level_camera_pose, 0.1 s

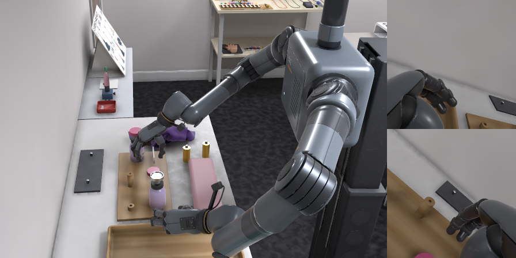R -134 920 1338, 0 100 0, -98 0 -19, 59, tips 17 9 123, 27 84 124, 6 85 124, -13 40 67. L -48 869 986, -31 50 81, 93 0 36, 56, tips 17 -10 124, 27 -82 125, 6 -83 124, -13 -40 67. Base. Camera 1002, 1 51 86, 100 -2 0
R466730585500600500402500481059t500500500i500500500m500500500r500500500 L488717497469550581593500536056t500500500i500500500m500500500r500500500 B500500500

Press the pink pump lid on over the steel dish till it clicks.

R466730584500600500402500481059t500499500m500501500 L488717496469550581593500536056t500501500
